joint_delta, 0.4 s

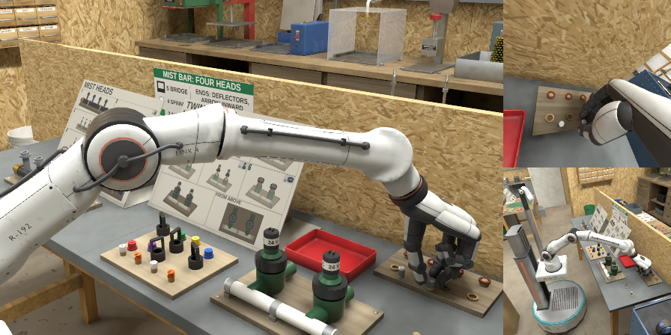R joints 25 47 54 -13 48 -12, 824 -328 46, 0 1 -100, 91 -42 0, 13, tips 21 49 177, 34 84 178, 9 84 178, -14 57 94, -31 56 84. Torso joints 352. Base. Camera 16 -784 581, 59 73 -35, 77 -63 0

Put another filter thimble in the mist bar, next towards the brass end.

R500500507504491502494t500506499i500495500m500496500r500500500l500501500 B500500500
